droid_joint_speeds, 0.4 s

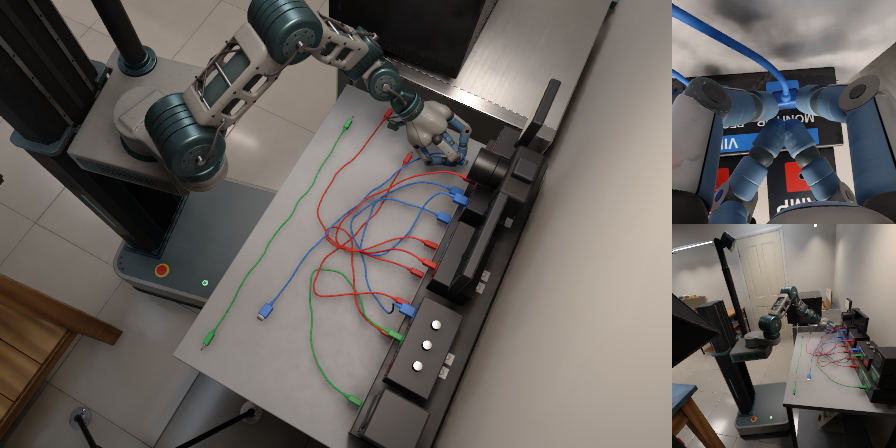R joints 28 -75 48 98 40 -1 3, 717 160 62, 78 -10 -62, 55 56 61, 8, tips 0 -19 156, 25 0 158, 0 8 151, -8 0 151. Torso joints 564. Base. Camera 588 -470 1035, -9 37 -93, 96 27 2

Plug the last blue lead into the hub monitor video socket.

[0.01, 0.07, 0.09, -0.07, -0.06, -0.09, 0.00, 1.00, 0.000, 0.000, 0.000, 0.000, 0.000, 0.000, 0.000, 0.000, 0.000, 0.000, 0.000, 0.000, 0.000, 0.000, 0.000, 0.000]
